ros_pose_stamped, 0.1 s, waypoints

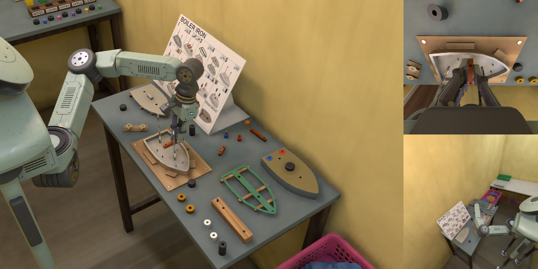R 627 -17 77, -20 0 -98, 0 -100 0, 9. Base. Camera 110 -929 1023, 41 62 -67, 83 -55 0
pose: {position: {x: 0.6272, y: -0.0165, z: 0.0771}, orientation: {x: -0.995, y: 0.000, z: 0.101, w: 0.002}}
gripper: {position: 0.0094}
base: {forward: 0.0000, left: 0.0000, turn_left: 0.000}

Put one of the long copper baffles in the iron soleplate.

pose: {position: {x: 0.6119, y: -0.0179, z: 0.0707}, orientation: {x: -0.994, y: -0.004, z: 0.105, w: 0.002}}
gripper: {position: 0.0068}
